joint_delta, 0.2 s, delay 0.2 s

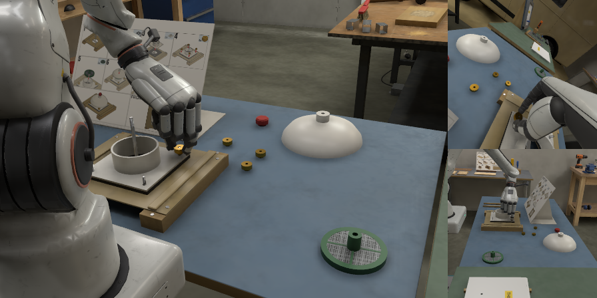R joints -29 23 113 -55 82 118, 498 105 73, 0 1 -100, -7 -100 -1, 7, tips 22 45 177, 22 86 179, 9 63 99, -14 58 88, -31 58 79. Torso joints 522. Base. Camera -228 -405 526, 77 43 -47, 46 -89 -4

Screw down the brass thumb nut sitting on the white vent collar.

R501500499500499500505t492498499i508503500m500500499r500500500l500500500 B500500500
